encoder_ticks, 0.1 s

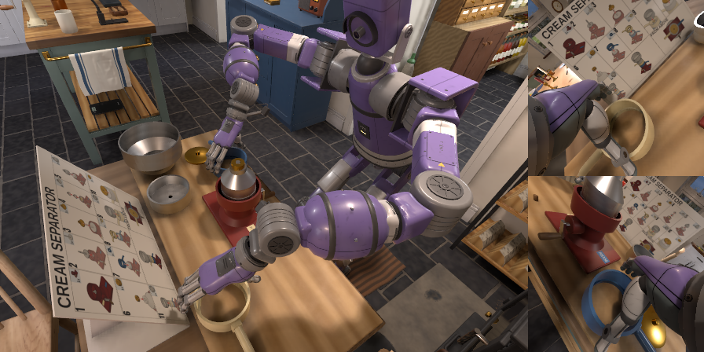R joints 138 62 -119 130 53 -49 57, 473 -159 53, 1 0 -100, 91 42 0, 96, tips 15 -31 112, 21 122 113, 4 123 114, -13 123 111. L joints 120 42 -90 70 80 -51 14, 697 230 79, 0 0 -100, -96 29 0, 96, tips 15 29 113, 21 -122 113, 4 -123 115, -12 -124 111. Torso joints 336. Base. Camera 788 495 667, -41 -60 -69, -84 54 4
3621,2759,691,3527,2655,1493,2701,96,15,-31,112,21,122,113,4,123,114,-13,123,111,3412,2530,1023,2842,2964,1467,2203,96,15,29,113,21,-122,113,4,-123,115,-12,-124,111,336,0,0,2048

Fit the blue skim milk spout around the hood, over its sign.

3616,2758,691,3526,2649,1495,2703,96,15,-28,114,21,118,116,4,119,118,-13,118,115,3412,2530,1023,2842,2964,1467,2203,96,15,29,113,21,-122,114,4,-123,115,-12,-124,111,336,0,0,2048
